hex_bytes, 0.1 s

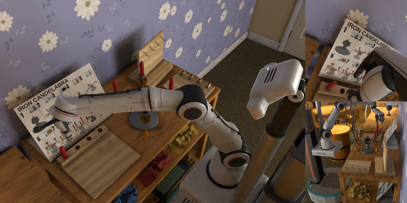R -357 951 736, 2 100 1, -53 1 85, 21, tips 21 37 177, 22 97 178, 9 62 105, -14 57 94, -30 56 85. Base. Camera 1154, 1 72 69, 100 -1 0

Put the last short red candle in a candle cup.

88680D8A77FF80A7A4D80800800800800800800800800800800800800800800800800800800
